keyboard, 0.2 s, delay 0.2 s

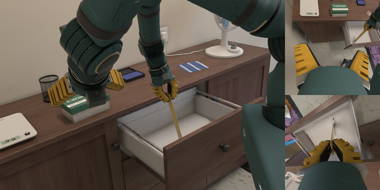R 56 442 933, 25 97 1, -90 23 -36, 1. L -131 235 548, -26 67 70, 93 -3 37, 87. Camera 734, -3 42 91, 100 8 0

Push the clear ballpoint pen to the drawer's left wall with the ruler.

R> a19 r1 s7 j1 x1
